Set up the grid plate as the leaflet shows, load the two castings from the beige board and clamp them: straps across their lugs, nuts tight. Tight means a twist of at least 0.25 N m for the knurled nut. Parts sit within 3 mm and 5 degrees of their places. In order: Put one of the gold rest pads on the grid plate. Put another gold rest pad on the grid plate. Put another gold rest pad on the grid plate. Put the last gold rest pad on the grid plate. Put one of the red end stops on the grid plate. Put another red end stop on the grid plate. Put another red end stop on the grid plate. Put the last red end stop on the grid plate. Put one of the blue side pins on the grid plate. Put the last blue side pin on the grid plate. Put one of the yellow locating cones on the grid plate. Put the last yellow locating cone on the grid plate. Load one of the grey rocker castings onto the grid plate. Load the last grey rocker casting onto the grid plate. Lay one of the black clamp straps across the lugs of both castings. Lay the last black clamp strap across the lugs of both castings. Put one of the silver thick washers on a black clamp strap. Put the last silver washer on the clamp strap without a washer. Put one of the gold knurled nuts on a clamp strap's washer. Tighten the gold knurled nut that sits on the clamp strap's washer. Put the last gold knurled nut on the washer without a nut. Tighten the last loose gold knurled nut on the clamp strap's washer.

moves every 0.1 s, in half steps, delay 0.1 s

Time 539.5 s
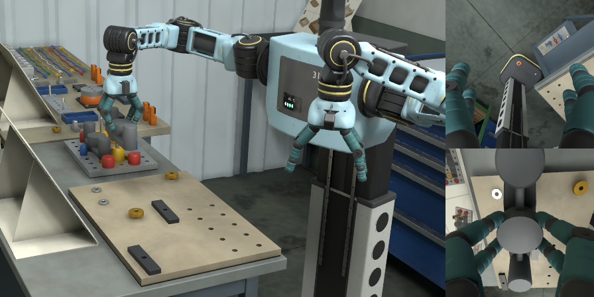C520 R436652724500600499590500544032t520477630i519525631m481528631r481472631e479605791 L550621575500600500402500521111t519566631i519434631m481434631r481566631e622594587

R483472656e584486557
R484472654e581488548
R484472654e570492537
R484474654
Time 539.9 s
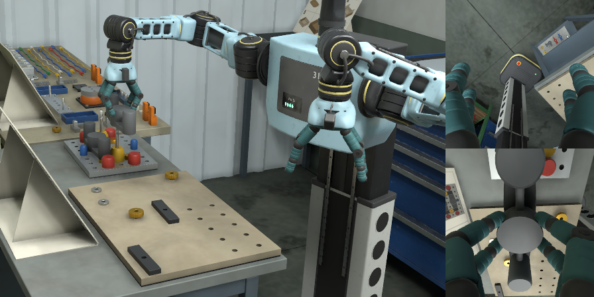C520 R433650748500600499590500544032t520477630i519525631m481528631r481472631e493603799 L550621575500600500402500521111t519566631i519434631m481434631r481566631e622594587

R484482654
R485500653
R485522647
R488552630e527506509
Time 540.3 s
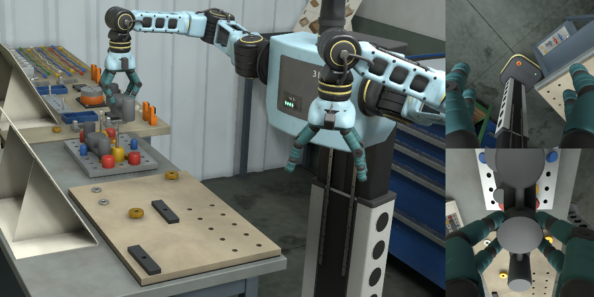C520 R429650772500600499590500544032t520477630i519525631m481528631r481472631e501602802 L551621575500600500402500521111t519566631i519434631m481434631r481566631e622594587

R490580608
R496598576
R499602550
R503584525
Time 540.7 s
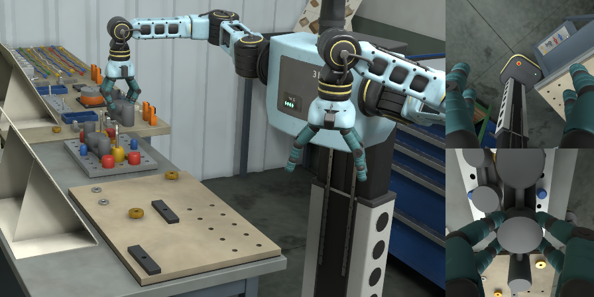C520 R427665788501600499590500544032t520477630i519525631m481528631r481472631e503604803 L550621575500600500402500521111t519566631i519434631m481434631r481566631e622594587

R506562511
R507532504
hold
R506492500
